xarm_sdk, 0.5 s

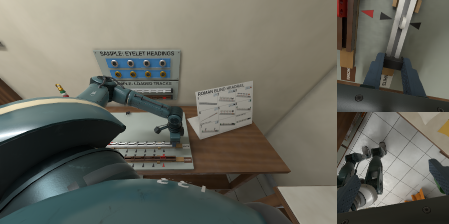R 267 -329 490, 0 -1 -100, 0 -100 1, 110. L 375 250 69, 0 0 -100, 75 66 1, 28. Base. Head 40 43. Camera 93 53 613, 56 47 -68, 64 -77 0
right.set_servo_cartesian([267.2, -328.7, 489.8, 179.7, 0.1, 0.0])
right.set_gripper_position(850)
left.set_servo_cartesian([375.0, 249.6, 68.9, 179.7, 0.0, 131.2])
left.set_gripper_position(216)
base.move(0.0, 0.0, 0.0)
head.move(39.9, 42.9)

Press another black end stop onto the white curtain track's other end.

right.set_servo_cartesian([267.1, -328.9, 489.7, 179.7, 0.1, 0.0])
left.set_servo_cartesian([374.3, 250.3, 63.4, 179.6, 0.1, 130.7])
left.set_gripper_position(129)
head.move(39.8, 42.9)
